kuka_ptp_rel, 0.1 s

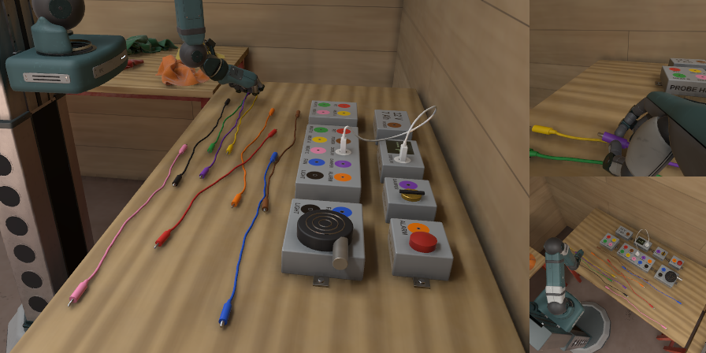R joints -31 46 132 -51 54, 468 291 22, 11 64 -76, 99 -16 1, 0, tips 18 36 106, 19 58 108, 6 45 64. Torso joints 681. Base. Camera 689 -1125 481, -11 88 -46, 99 12 0

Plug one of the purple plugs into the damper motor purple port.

PTP_REL {A1 -0.01, A2 -0.59, A3 -0.63, A4 2.81, A5 -2.90}
